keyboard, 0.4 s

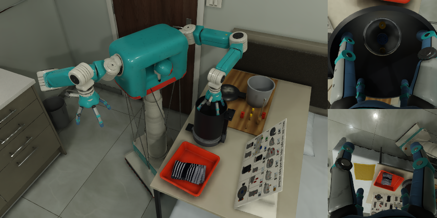R -326 789 788, 0 100 0, 81 0 59, 126, tips 0 -73 123, 72 0 123, 0 72 123, -72 0 123. L 227 1005 1038, -1 100 2, -94 -1 -33, 126, tips 0 80 117, 75 0 123, 0 -71 125, -74 0 124. Base. Camera 1239, -2 70 72, 100 3 0

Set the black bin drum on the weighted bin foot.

L> d1 f7 index 0 0 -1 middle 0 0 -1
